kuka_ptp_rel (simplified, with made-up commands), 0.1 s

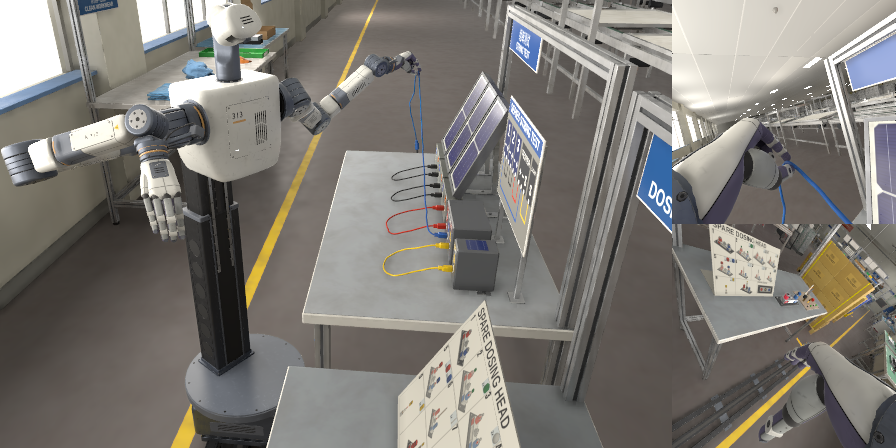R joints 107 104 -83 139 73 -89 57, 364 -422 325, 0 0 -100, 91 -42 0, 96, tips 15 -12 123, 21 106 124, 4 106 125, -13 107 122, -28 104 102. L joints -44 47 100 82 25 -42 39, 65 953 404, 34 71 -62, 20 -70 -68, 0, tips 15 -38 124, 16 -56 125, 6 -43 74, -10 -40 66, -21 -39 59. Torso joints 780. Base. Camera 1333 -987 863, -59 67 -45, 75 66 0

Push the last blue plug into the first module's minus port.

L: PTP_REL {A1 0.19, A2 -0.12, A3 -0.18, A4 0.33, A5 -0.23, A6 -0.14, A7 0.18}
L: GRIP(0.2)
